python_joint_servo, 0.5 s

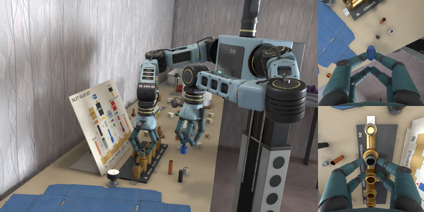R joints 77 12 -100 84 -101 75 -77, 444 16 890, -1 2 -100, 88 -48 -2, 30, tips 19 -24 132, 19 22 131, -19 20 131, -19 -20 130. L joints 64 62 -75 137 -105 93 -77, 332 185 981, 0 0 -100, -86 -51 0, 6, tips 18 11 130, 19 -11 130, -19 -6 128, -19 5 128. Torso joints 768. Base. Camera 721 1080 1348, -28 -93 -25, -96 27 7
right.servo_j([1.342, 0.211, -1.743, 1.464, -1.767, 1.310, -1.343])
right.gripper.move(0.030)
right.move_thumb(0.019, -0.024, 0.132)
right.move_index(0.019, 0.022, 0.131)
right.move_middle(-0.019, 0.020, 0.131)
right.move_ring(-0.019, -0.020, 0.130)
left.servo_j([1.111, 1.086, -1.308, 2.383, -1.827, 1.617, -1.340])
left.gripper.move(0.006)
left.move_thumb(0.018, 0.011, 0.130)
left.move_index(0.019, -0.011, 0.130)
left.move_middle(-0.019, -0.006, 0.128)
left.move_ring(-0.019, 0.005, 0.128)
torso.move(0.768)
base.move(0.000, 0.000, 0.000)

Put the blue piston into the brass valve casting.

right.servo_j([1.443, 0.594, -1.715, 1.958, -1.751, 1.400, -1.098])
right.gripper.move(0.037)
right.move_thumb(0.019, -0.027, 0.132)
right.move_index(0.019, 0.026, 0.131)
right.move_middle(-0.019, 0.025, 0.132)
right.move_ring(-0.019, -0.026, 0.131)
left.servo_j([1.126, 0.842, -1.342, 2.244, -1.874, 1.662, -1.249])
left.gripper.move(0.000)
left.move_thumb(0.018, -0.002, 0.124)
left.move_index(0.020, 0.011, 0.119)
left.move_middle(-0.019, 0.009, 0.120)
left.move_ring(-0.019, -0.010, 0.120)
